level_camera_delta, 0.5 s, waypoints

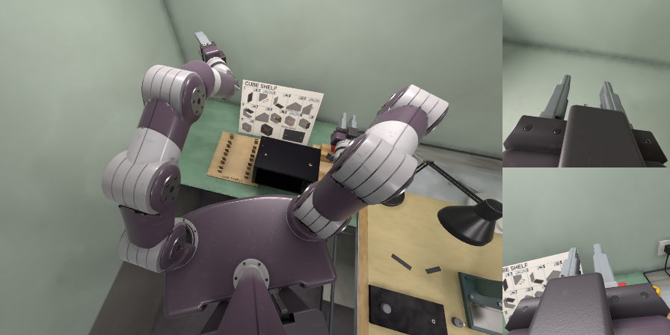R 366 564 461, 26 1 97, 96 6 -26, 24. L -176 416 667, -45 -2 89, -5 100 0, 48. Base. Camera 1757, 0 91 41, 100 0 0

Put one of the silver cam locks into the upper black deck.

R580541468466538531500 L500500500500500500500 B500500500
